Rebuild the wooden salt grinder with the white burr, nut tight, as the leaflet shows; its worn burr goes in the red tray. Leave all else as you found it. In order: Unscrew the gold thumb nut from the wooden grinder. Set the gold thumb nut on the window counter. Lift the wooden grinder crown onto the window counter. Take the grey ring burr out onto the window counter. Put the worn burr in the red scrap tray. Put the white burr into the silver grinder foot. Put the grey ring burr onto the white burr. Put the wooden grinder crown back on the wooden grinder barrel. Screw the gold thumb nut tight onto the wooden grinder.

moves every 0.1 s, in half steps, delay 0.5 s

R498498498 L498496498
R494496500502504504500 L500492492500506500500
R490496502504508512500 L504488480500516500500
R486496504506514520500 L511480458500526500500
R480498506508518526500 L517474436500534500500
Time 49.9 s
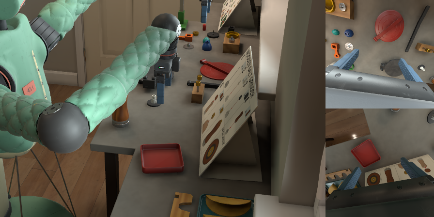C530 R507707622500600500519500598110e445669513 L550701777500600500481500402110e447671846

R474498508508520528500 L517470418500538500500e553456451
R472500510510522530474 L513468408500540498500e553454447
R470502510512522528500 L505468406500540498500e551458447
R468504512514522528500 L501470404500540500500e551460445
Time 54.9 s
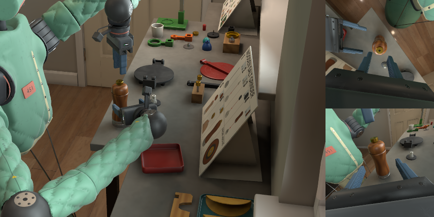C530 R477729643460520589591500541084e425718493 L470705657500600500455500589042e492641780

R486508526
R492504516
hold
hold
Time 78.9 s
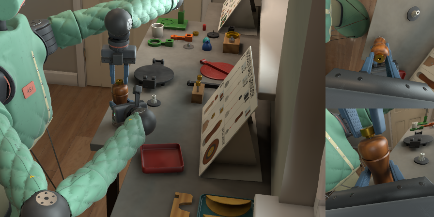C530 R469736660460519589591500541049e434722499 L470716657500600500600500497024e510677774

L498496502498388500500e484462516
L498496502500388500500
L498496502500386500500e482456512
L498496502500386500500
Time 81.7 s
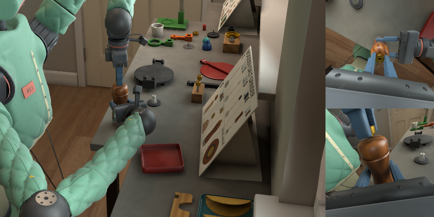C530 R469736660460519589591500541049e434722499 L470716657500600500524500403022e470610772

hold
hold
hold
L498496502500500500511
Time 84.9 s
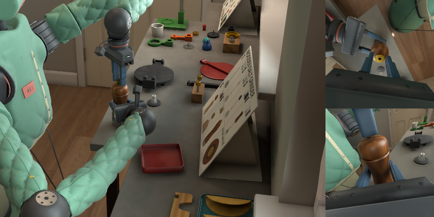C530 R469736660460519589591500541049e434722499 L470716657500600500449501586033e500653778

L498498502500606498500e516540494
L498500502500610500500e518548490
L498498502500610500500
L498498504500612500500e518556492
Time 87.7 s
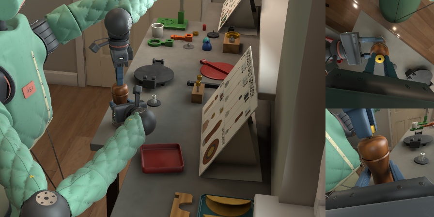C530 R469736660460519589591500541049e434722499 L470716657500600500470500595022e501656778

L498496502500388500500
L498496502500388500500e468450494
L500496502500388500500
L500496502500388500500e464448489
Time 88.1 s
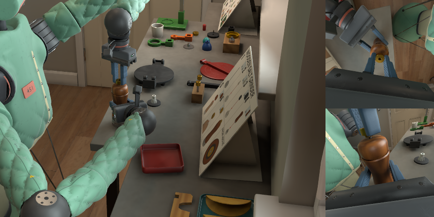C530 R469736660460519589591500541049e434722499 L470716657500600500411500546022e496645779

L500496502500390500500
L498496502500388500500e460444485
L498496502500390498500
L500496502500388498500e452440479
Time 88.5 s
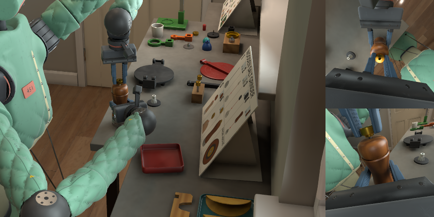C530 R469736660460519589591500541049e434722499 L470716657500600500409500459022e487631778

L500496502500390500500e450442475
L500496502500390500500
L500494502500408498500e454450473
L500492504500454498500
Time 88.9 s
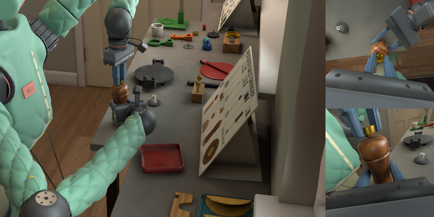C530 R469736660460519589591500541049e434722499 L470716657500600500458500409022e480622776

L498490504
L498494504498498500500
hold
L498498502500500500500
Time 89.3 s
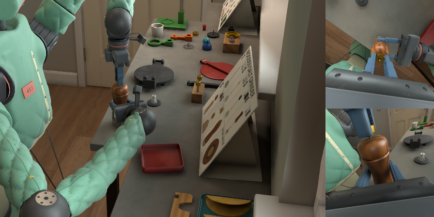C530 R469736660460519589591500541049e434722499 L470716657500600500534500406022e468609772

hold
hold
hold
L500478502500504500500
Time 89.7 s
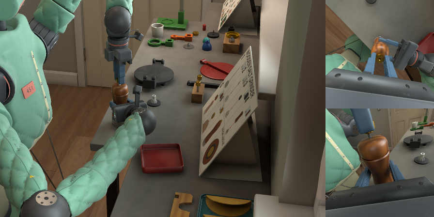C530 R469736660460520589591500541049e434722499 L470715657500600500546500411022e464605771

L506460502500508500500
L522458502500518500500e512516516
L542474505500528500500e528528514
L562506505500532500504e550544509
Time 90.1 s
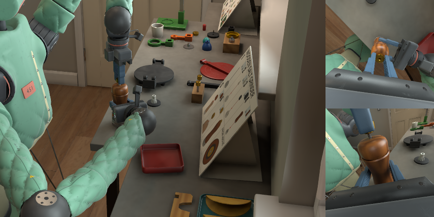C530 R469736660460519589591500541049e434722499 L470715657500600500546500411022e464605771

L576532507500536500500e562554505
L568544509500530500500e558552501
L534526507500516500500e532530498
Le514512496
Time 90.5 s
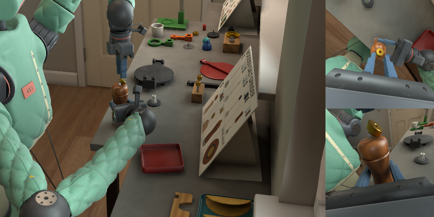C530 R468736660460520589591500541049e434722499 L474708657500600500535500406017e465608775

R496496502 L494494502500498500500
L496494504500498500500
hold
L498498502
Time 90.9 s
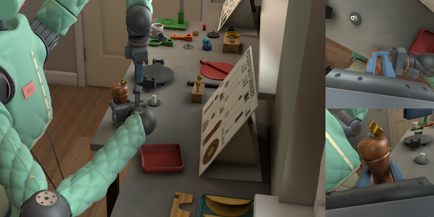C530 R469736660459519589591500541049e434722499 L487715658499600500516500401017e473615776

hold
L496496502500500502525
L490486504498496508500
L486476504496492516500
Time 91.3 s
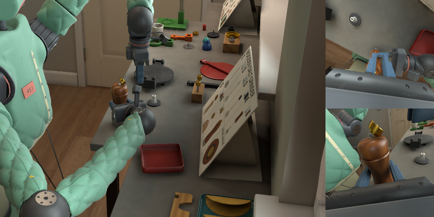C530 R468736660460520589591500541049e434722498 L487715658499600500516500401017e474616776

L482476506494490524500
L480482508492488532500
L480488510491486534500
R500498502 L482492508489486534500e528548528
L480496506489486534500e530554530
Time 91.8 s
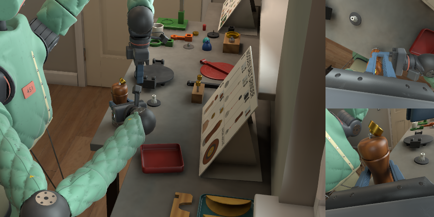C530 R468736660460520589591500541049e434721498 L486714658497600500517500401027e474617777

L480498506489486534500e539574537
L482502506487486534500e545592541
L482502504488486532500e539588539
L478506502486488532500e537592537
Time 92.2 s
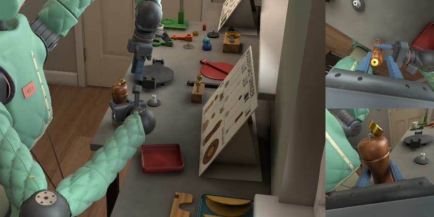C530 R468736660460520589591500541049e434721498 L482710659475596493527500404042e478626785

L476508498488488528500e536590531
L476514496490492522500e530574518
L476518492494494514500e526560506
L478518490e524548498
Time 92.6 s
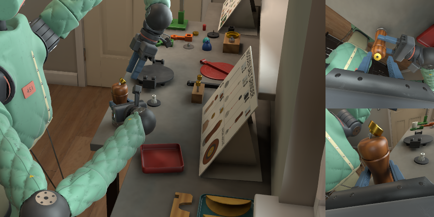C530 R468736660460520589591500541049e434721498 L479710660454587482536500407042e485641794

L482516494e520534494
Le514522494
hold
L498498500
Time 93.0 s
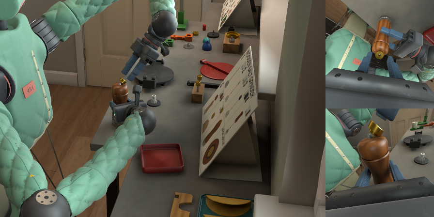C530 R468736660460520589591500541049e434721498 L475712660442576472543500410042e489653799

L498498500500500500472
hold
hold
hold
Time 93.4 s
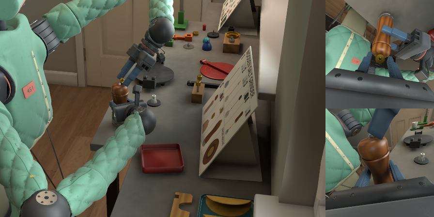C530 R468736660460520589591500541049e434721498 L471716658440574471544500410042e492659799

hold
hold
hold
hold
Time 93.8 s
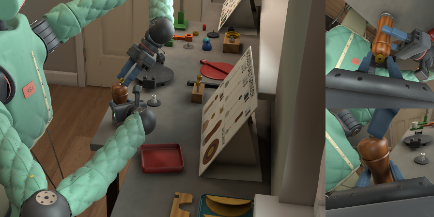C530 R468736660460520589591500541049e434721498 L471716658440574471544500410032e492659799

hold
hold
L498498500
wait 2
L498480500500502496500
L502464502502506492500
L516462504506514484500
L530476506510520476500
L544496509512522472500e507466460
L550514509510522470500e509474462
L554530509508524470500e513486464
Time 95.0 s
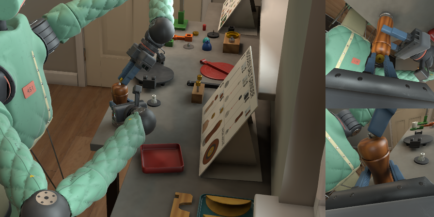C530 R469736660460520589591500541049e434721498 L472715658440575471543500410022e492659799

L558544509508524468500
L562554509506524468500
L562560509505524466500
L562568509503524466500e518510476
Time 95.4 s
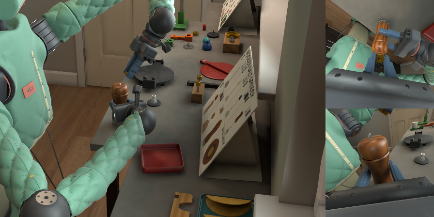C530 R468736660460520589591500541049e434721498 L478710659450585483532500405022e491651794

L560572507503524466500e518512478
L558574505501524466500e518518480
L556578505499524466500e518524484
L550576505496524468500e518526488
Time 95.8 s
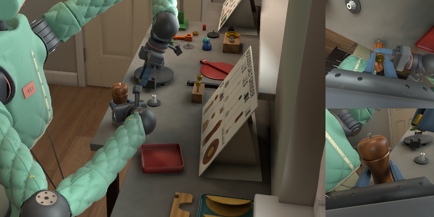C530 R468736660460520589591500541049e434721499 L490719661467594495515500401022e493649788

L544576503496524470500e520530490
L526566502496516478500e518530490
L510554502498510486500
L502538502
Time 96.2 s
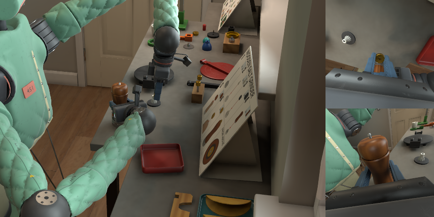C530 R468736660460520589591500541049e434721498 L503734662490599500498500400022e496651784

L498522502
L498508502
hold
L498498500
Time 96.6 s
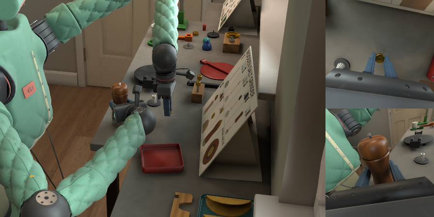C530 R468736660460520589591500541049e434721498 L512750662509600498483500402022e499655782

hold
L498498502498500500520
hold
L498494502
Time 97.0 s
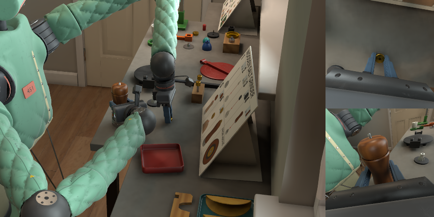C530 R468736660460520589591500541049e434721498 L513756662512599498480500402022e501658782

L498476500
L498454500500500500534
L496436502500502500500e488478504
L492426502500508500500e484472508
L476416502500520502500e480470512
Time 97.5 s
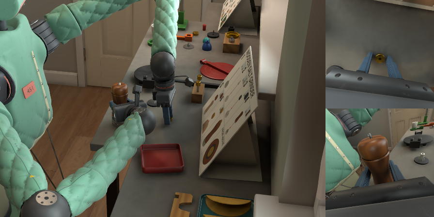C530 R468736660460520589591500541049e434721498 L513756662512599497480500402042e500658782

L456410501502530504500
L442408501502534504500
L434412499502536504500
L428418497502536504500e484476502
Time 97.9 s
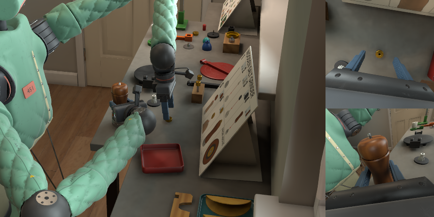C530 R468736660460520589591500541049e434721498 L512746662512599497479500402076e498655784

L422424495504538506500e488474496
L420432491504538506500e492478488
L420444489504538506500e498484484
L422456489504538504500
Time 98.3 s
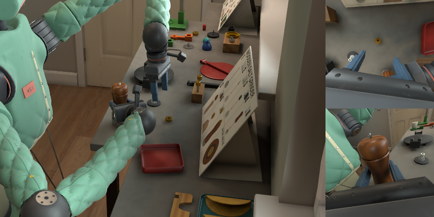C530 R468736660460520589591500541049e434721498 L501726662509600496456500410076e492646788

L428468489504536504500
L434488487504536504500
L442508487504536504500
L462534491504528504500e526516470
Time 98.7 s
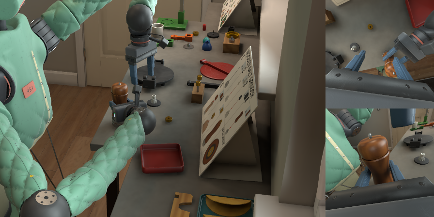C530 R468736660460520589591500541049e434721498 L485712660504600496433500425076e489640787

L480556496502518502500e526524478
L492562500
L498556502
L500536504
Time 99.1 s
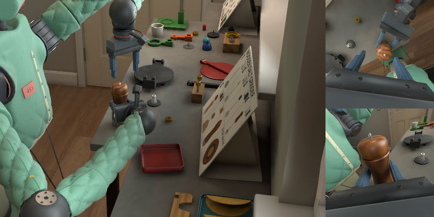C530 R468736660460520589591500541049e434721499 L473709658502600498418501443076e489638783

L498520502
hold
hold
L498498502500500500473
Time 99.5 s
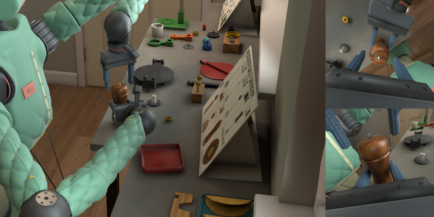C530 R468736660460520589591500541049e434721499 L470721657500600500412500452076e495643778

hold
hold
hold
hold
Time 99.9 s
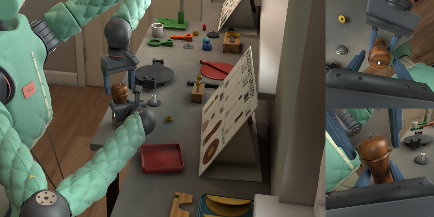C530 R468736660460520589591500541049e434721498 L469724657500600500412500452076e496644777

L498496502500500500493
L498496502500500500504
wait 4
L498470502
L498440502e486482512
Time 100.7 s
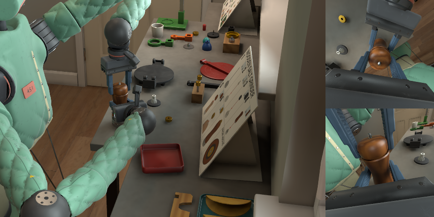C530 R468736660460520589591500541049e434721498 L469724657500600500412500452054e496644777

L500424502498502500500e482478514
R498498502500500500500 L504428506500508500500e486488514
R498498502 L524450510500520500500e498510520
L548480519500530500500e508534526
L568512527500536500500e518556532
L579532535500538500500e519568538
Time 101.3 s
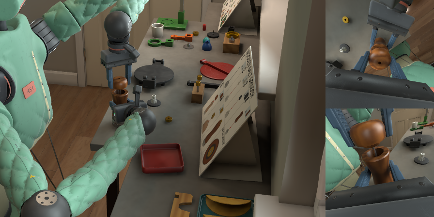C530 R468736660460520589591500541049e434721498 L470715657500600499412500452054e493640779

L583550537500540498500e519574538
L581558537500538498500e517574536
L579568539500536498500e515574534
L579572539500534498500e514572532
